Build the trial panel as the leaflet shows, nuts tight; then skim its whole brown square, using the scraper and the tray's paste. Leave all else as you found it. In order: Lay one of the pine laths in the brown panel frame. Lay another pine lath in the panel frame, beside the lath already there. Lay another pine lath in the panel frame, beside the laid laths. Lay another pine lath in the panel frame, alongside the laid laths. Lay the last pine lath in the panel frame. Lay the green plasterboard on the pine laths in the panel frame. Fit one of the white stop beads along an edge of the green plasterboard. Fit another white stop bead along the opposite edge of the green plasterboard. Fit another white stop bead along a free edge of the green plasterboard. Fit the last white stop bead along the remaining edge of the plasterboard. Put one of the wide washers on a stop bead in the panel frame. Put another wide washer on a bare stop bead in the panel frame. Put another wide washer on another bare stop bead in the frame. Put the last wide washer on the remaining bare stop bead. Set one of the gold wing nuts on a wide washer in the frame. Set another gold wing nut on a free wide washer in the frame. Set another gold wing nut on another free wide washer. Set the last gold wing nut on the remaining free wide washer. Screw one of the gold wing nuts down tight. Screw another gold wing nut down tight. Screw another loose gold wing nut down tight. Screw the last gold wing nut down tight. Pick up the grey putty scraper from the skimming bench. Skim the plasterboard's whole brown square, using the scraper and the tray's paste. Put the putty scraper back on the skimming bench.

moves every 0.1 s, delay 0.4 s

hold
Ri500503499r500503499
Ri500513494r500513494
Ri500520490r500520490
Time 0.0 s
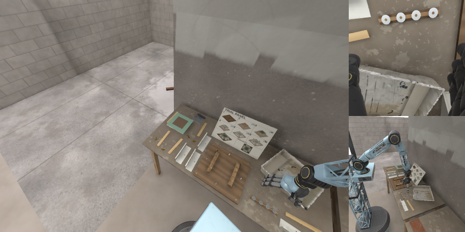C547 R658726304500600500430500571152t500408676i530590678m500590678r470590678e637548270 E546548

Ri500528482r500528482
Ri500522485r500522485
Ri500515489r500515489
Ri500508494r500508494
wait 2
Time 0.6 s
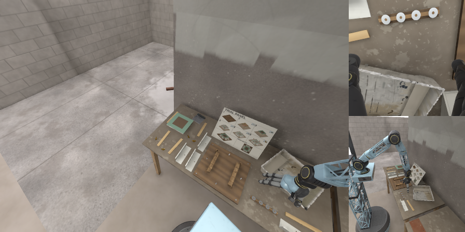C547 R658726304500600500430500571152t500407676i530617663m500590678r470617663e637548270 E546548

R504501496501501501500t500504500m500497500
R509504489502503502500t500507500m500493500
R513509485505505504500t500510500m500490500
R512514485508508507500t500511500m500489500e535517455
R510517487510510508500t500510499m500489499e538523448
R509517488511510508500t500508499m500489499e537526444
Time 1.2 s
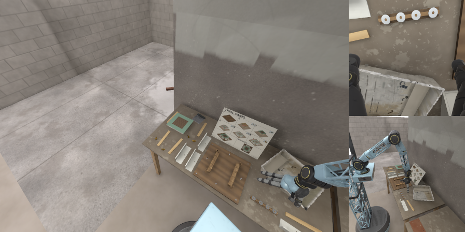C547 R659726303499600500430499572152t500408676i530624658m500590678r470624658e638548269 E546548

R509519489512510508500t500507499m500490499e536530441
R511524487512510508500t500506500m500490500e536538438
R511528487511510507500t500507500m500489500e532542441
R507522491508506504500t500507500m500488500e521532461
R502512497t500508500m500488500e509516484
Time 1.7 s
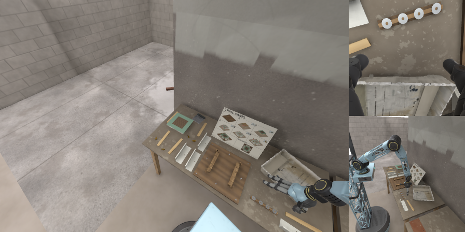C547 R664734297488598516444480580124t500424676i530624658m500571678r470624658e658560242 E546548

R499504501t500509500m500494500e503506495
Rt500509500m500494500
Rt500509500
Rt500509500
Rt500499500m500497500
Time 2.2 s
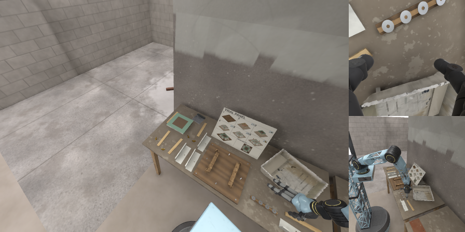C547 R668744293483594530454466582099t500433676i530624658m500555678r470624658e667573226 E546548

Rt500506500i500499501m500486499r500499501
Rt500499500i500501499m500500501r500501499
Rt500504500
Rt500501500m500506501
Rt500504500i500502498m500503500r500502498
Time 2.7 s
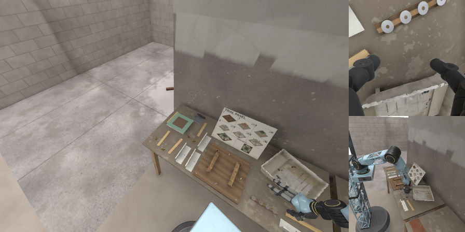C547 R668744293484594530454466582085t500442676i530624658m500550678r470624658e667573226 E546548

hold
hold
R498514501
R497527502
R497531503499501500500
R499524502
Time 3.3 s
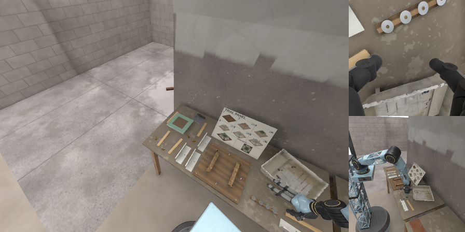C547 R668744293484594530454466582080t500446676i530623659m500550678r470623659e667573226 E546548

R499514500
hold
hold
hold
R505500497
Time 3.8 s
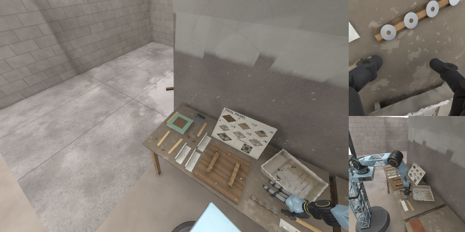C547 R667756294484594529455466583080t500447676i530623659m500550678r470623659e670583230 E546548

R512499492
R518499489
R520500488
R519500488
R517500489
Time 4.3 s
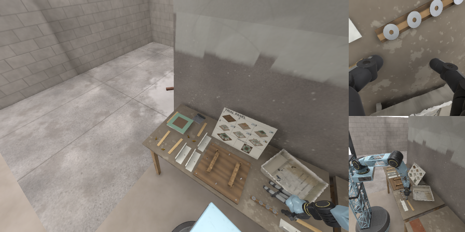C547 R669756292484594529455467583079t500447676i530623659m500550678r470623659e671584228 E546548

R510500493
R504500498
hold
hold
R498493501t500502500i500502498m500498500r500502498
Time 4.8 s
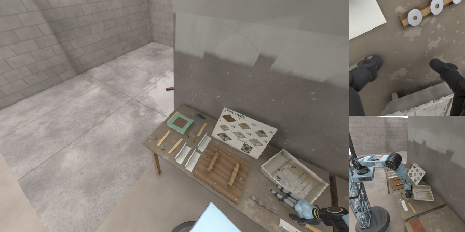C547 R678756287484594530455466583079t500447676i530623659m500550678r470623659e672585222 E546548

R497485501t500505498m500495497
R498474497500501500500t500508493m500491492
R501469488499503500500t500511488m500490487
R506472469497512499500t500511484m500490484
R511482453495522498500t500511487m500490489
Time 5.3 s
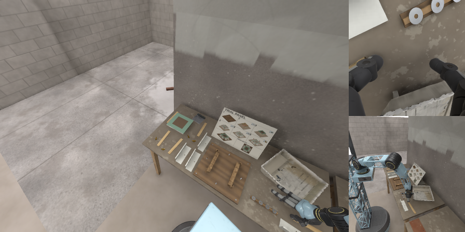C547 R677753287484594530455466583076t500449676i530622659m500548678r470622659e671583221 E546548

R517492446493530498500t500509492m500490494
R524497448491535499500m500490498
R537500461489537500500t500503499m500494500
R549500475489537501500t500502500m500495500
R557502491490535501500t500504501
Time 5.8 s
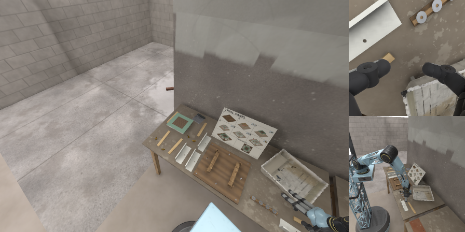C547 R682742270494596526480473594044t500465659i530622660m500532661r470622660e665567216 E546548

R558505500491531502500t500500501m500497499e498515566
R546514505493521502500t500501500i500501499m500493498r500501499
R530522505496512501500t500502501i500503497m500499500r500503497
R514521502t500502500m500499500
R505512500499501499500t500504500i500505496m500503501r500505496
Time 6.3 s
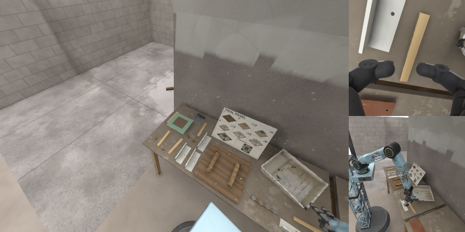C547 R706743257503599510542489590031t500470657i530622660m500524660r470622660e663567237 E546548

R500505502
Ri500503497
Rr500501499
R500500499
R499501500
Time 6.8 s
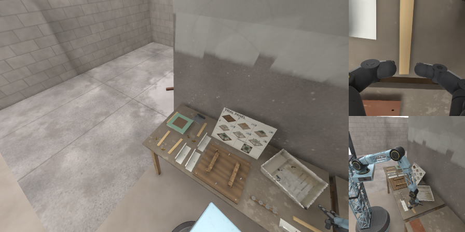C547 R714750258503600506552493585027t500472658i530623659m500522660r470623659e665576245 E546548

R498510500
R498520500
R498528499
R498530500
R498526500
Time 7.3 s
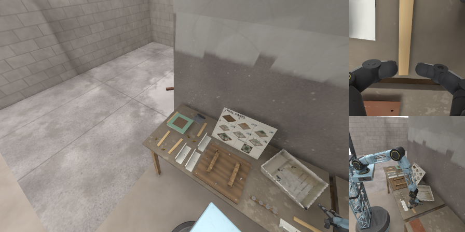C547 R714751258504600506551493586026t500474658i530625657m500523660r470625657e665576245 E546548

R499519500
R501509500
hold
hold
R499499500t500500501m500498500
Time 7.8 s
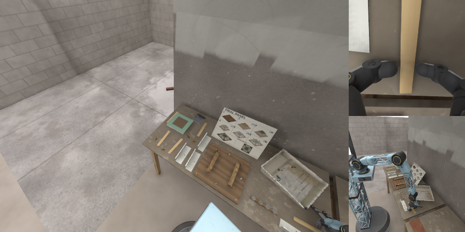C547 R713765258503600506551493586026t500474657i530625657m500523660r470625657e669588245 E546548

R499496500t500504501m500495500
Rt500504501
R500498500t500504500m500495500
Rt500504500m500495500
Rt500499499m500498499
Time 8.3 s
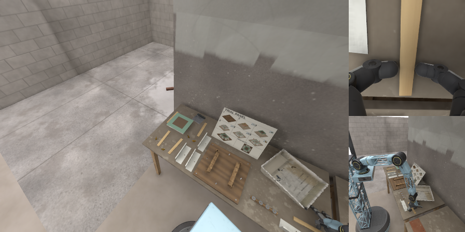C547 R713765258503600506551494586024t500475657i530625657m500522660r470625657e669588245 E546548

Rt500501499i500496503m500496498r500496503
Ri500493506m500496497r500494505
R500500500t500503499i500493506m500495498r500493506
R500498500i500494505m500496499r500493505
R500494500i500494505r500493505
R500484500t500504499i500494504m500495498r500494504
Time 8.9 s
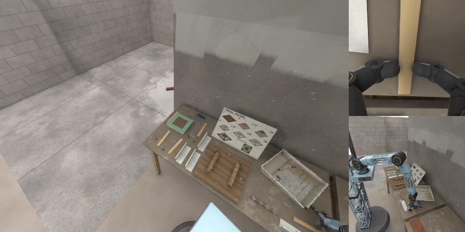C547 R713764258504600506551493586017t500477657i530622659m500518659r470622659e669588245 E546548

R500472500t500505498i500494504m500494497r500495504
R500457500m500493497r500494504
R498446501t500506497i500494504m500492496r500493504
R491441505500501500500i500493504m500491496r500494504
R480445512t500507497i500493504m500490495r500494504
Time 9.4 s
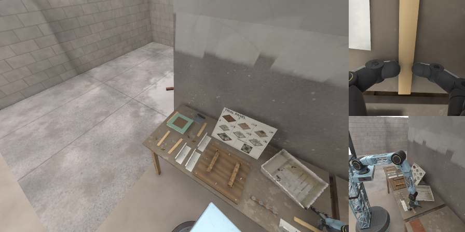C547 R713760258504600506551493586016t500478658i530613666m500517660r470613666e668585245 E546548

R465460521i500494504m500489495r500494503
R453476528t500508496i500494503r500494503
R447491532500501501500i500493503m500488494r500495503
R445498533i500495502r500495502
R444501533499501501500i500496502r500495502
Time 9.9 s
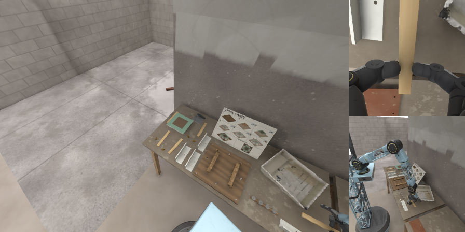C547 R708733261505600506552492585016t500478658i530604671m500518660r470605672e658562245 E546548

R444500533499501501500
R444500534
R444500533500501501500
R445500532
R445500533500501501500
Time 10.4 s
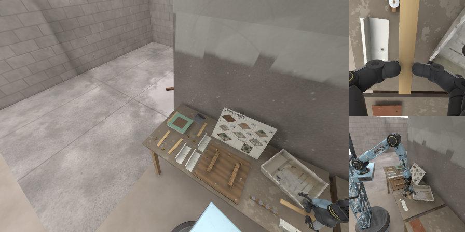C547 R677729279504600505553493584016t500478658i530596675m500518660r470595676e643549262 E546548

R444500533
R444500533500501501500
R444500533
R444500533
R445500533500501501500
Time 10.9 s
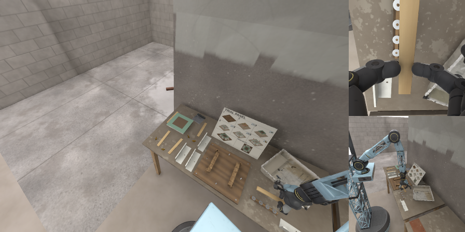C547 R651729295504600505555494583016t500478658i530596676m500518660r470595676e633547275 E546548

R445500532
R446500532
R446500532500500500500
R447502531500501500500
R448506531
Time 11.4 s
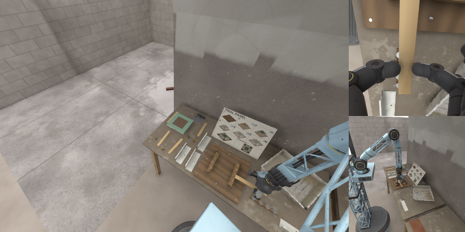C547 R622729312503600505557494582016t500478658i530596676m500518660r470595676e614545293 E546548

R454519527
R462535522
R477543514e502541527
R490542506500501500500e518541520
R499530500e522530511
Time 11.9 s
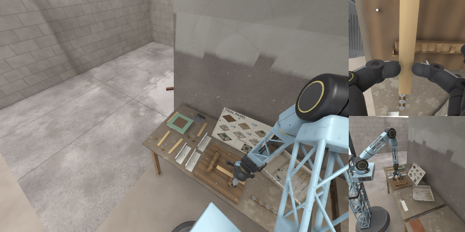C547 R593733329503600505557494582016t500478658i530596676m500518660r470595676e586549312 E546548

R501516499
R501506499
hold
hold
hold
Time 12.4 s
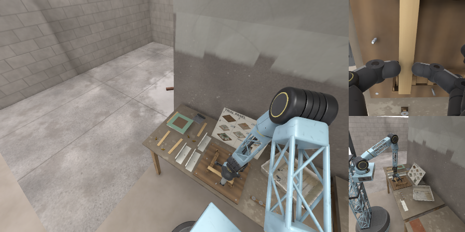C547 R586750333504600504558495581016t500478658i530596676m500518660r470595676e587565322 E546548

R502505498501499502500
R503510497502498503500
R503512497
R501509499
R498506500
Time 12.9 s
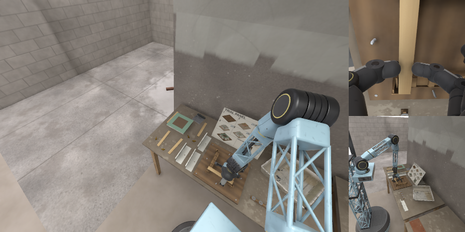C547 R586751333503600504558494581016t500478658i530596676m500518660r470595676e590566322 E546548

hold
hold
R501500499t500506497i500499500m500490495
R500499500t500502499m500497499
Rt500499500i500501500m500501500
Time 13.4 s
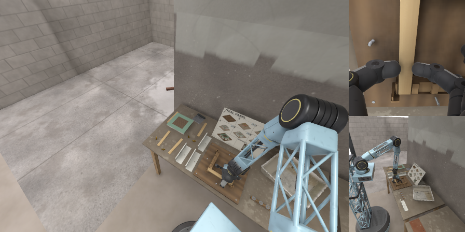C547 R587755332501600506557495582016t500478658i530596676m500518660r470595676e599571321 E546548

R500498500i500501500
Rt500498500
Rt500497500i500506497m500504500r500507497
Rt500495500i500517490m500506500r500515492
Rt500497500i500519489r500517491
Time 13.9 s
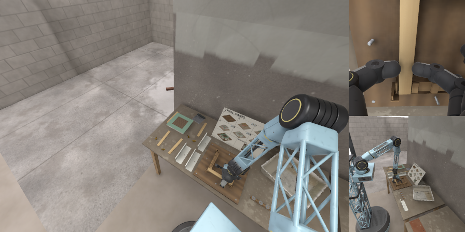C547 R587755332501600506557495582016t500478658i530596676m500518661r470595676e599571321 E546548

Ri500518488r500516490
R500498499i500514490r500515490
R501490499i500510492r500512491
R501479500r500508493
R500468500i500502498r500504496
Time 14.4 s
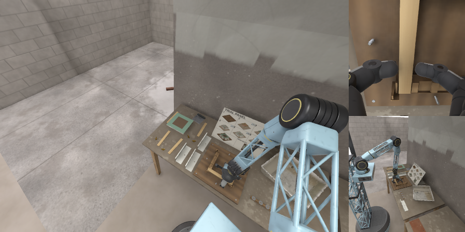C547 R587755332501600506557495582026t500474658i530614666m500524660r470612667e599571321 E546548

R499462500i500502498r500502498
R500464500i500503497r500505496
R500471499i500504496r500505496
R500483500
hold
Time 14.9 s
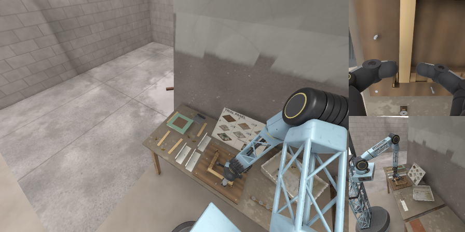C547 R587745332501600506557494582027t500474658i530622660m500524661r470620661e595563318 E546548

Ri500504496
hold
Ri500503497
B499500505
B496500514
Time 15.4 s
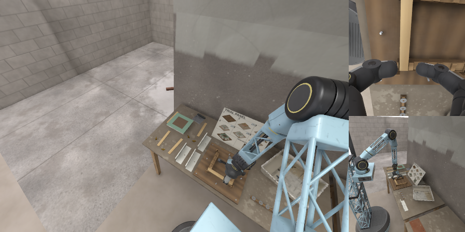C547 R587735332501600506557495582027t500474658i530622660m500524661r470624658e587551313 E546548

B493500526
B490500536
Ri500503497 B488500545
R499500500 B486499553
B484499561
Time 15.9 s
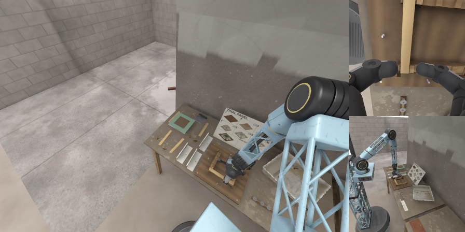C547 R587735332501600506557495582027t500474658i530621660m500524661r470623658e588551313 E546548

Ri500503497 B482499567
B480499572
B479499576
Ri500503497 B479498578
R499499500 B479498579
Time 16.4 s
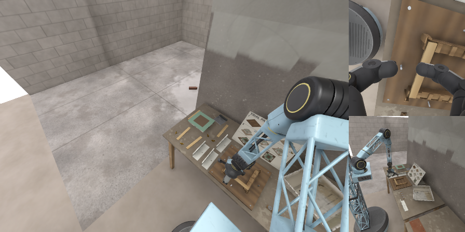C547 R587735332501600506557495582027t500474658i530620661m500524661r470623658e590551313 E546548

Ri500503497 B479498577
Ri500503497 B480498574
Ri500503497 B481499570
B482499565
Ri500505496 B484499559
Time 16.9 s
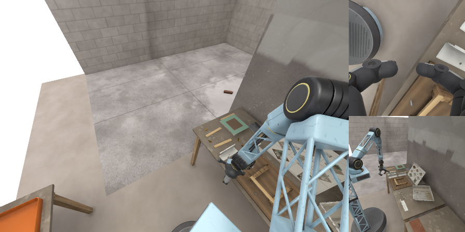C547 R587735332501600506557495582027t500474658i530618663m500524661r470623658e586551313 E546548

R501500499i500506495 B486499552
B488499543
Ri500505496 B491499533
Ri500505496 B494500523
Ri500505496 B497500513
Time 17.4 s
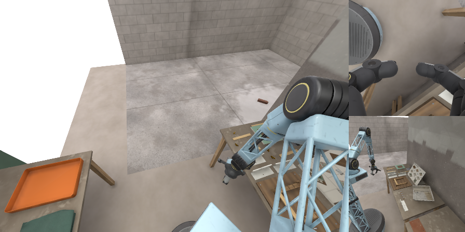C547 R587735332501600506557495582027t500474658i530617664m500524661r470623658e589551313 E546548

R502500500i500504497 B500500507
B507500510
B514500519
B523500530
B530501540
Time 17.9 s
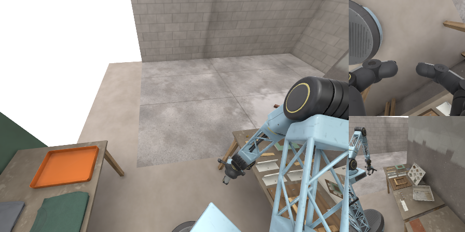C547 R587735332501600506557494582027t500474658i530623658m500524661r470623658e587551313 E546548

B537501550
R499500501 B542502557
B548503564
B553503570
B556504573
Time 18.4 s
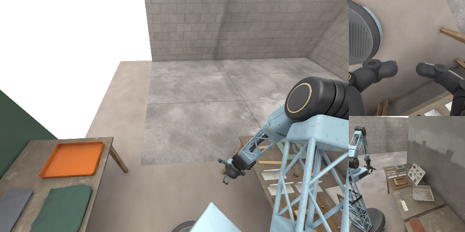C547 R587735332501600506557495582027t500474658i530624658m500524661r470623658e588551311 E546548

R500501500 B558504577
B560504579
B560504578
B560504579
B558504576
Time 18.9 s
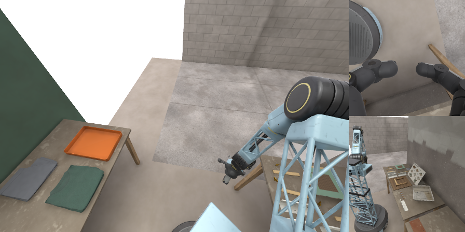C547 R586735332501600506557495582027t500474658i530624658m500524661r470623658e587551310 E546548

B555504572
B550504567
B546503559
R500499499 B541503551
B534502543
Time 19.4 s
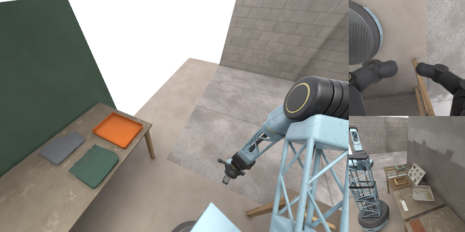C547 R586735332501600506557495582027t500474658i530624658m500524661r470623658e587551310 E546548

B527502535
B520501524
B512501514
R502500499
B501501498
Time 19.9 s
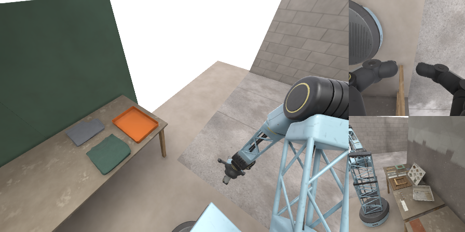C547 R586735332501600506557495582027t500474658i530624658m500524661r470623658e586551311 E546548

B501501491
B502501483
B503501476
R501500499 B504501469
B505501463
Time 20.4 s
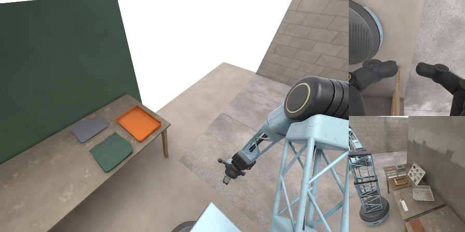C547 R587735332501600506557494582027t500474658i530624658m500524661r470623658e587551313 E546548

R501500500 B506501457
B508501451
B508500445
R501500499 B509500439
B509500435
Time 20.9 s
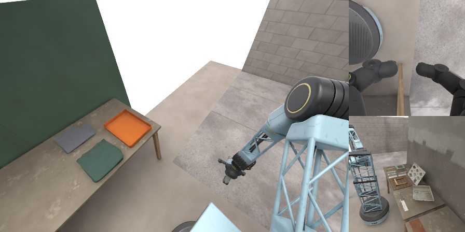C547 R587735332501600506557495582027t500474658i530624658m500524661r470623658e585551314 E546548

B510500431
R501500500 B511500427
B512500423
B512500419
B512500416
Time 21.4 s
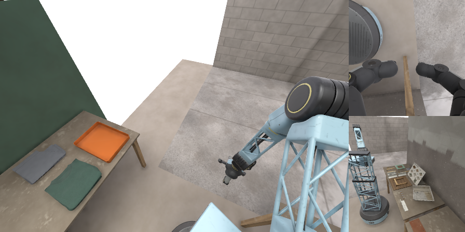C547 R587735332501600506557495582027t500474658i530624658m500524661r470623658e587551313 E546548

B512500414
B513500413
B513500412
B513500411
B513500411
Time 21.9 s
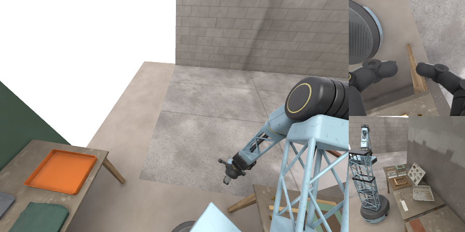C547 R588735332501600506557495582027t500474658i530624658m500524661r470623658e587551313 E546548

B513500413
B513500414
B512500415
B512500418
B512500422
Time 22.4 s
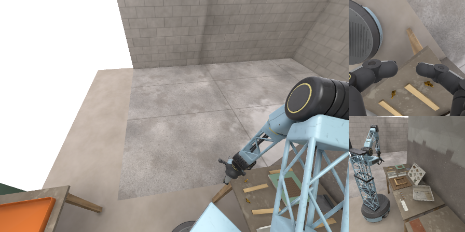C547 R587735332501600506557495582027t500474658i530624658m500524661r470623658e587551313 E546548

B511500426
B510500429
B510500434
B510500440
B509500445
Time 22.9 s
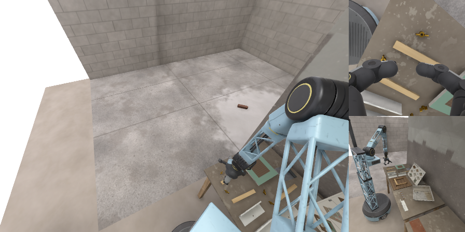C547 R587735332501600506557495582027t500474658i530624658m500524661r470623658e584551314 E546548

B507500451
R499499500 B506500457
B505500464
B505501472
B504501479
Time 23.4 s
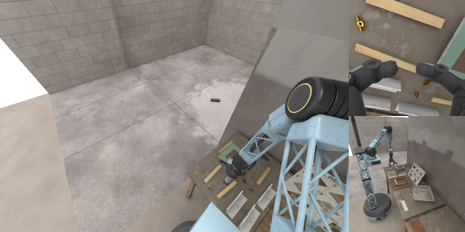C547 R587735332501600506557495582027t500474658i530624658m500524661r470623658e585551313 E546548

B503501486
R499500500 B502501492
hold
R499500500
hold
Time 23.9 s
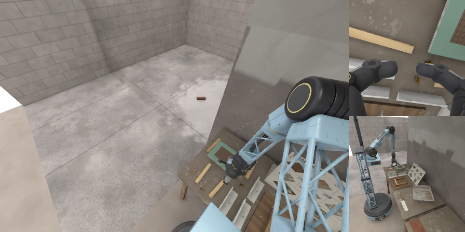C547 R587735332501600506557495582027t500474658i530624658m500524661r470623658e586551313 E546548

hold
B500500500
E493500
E473501
E444501
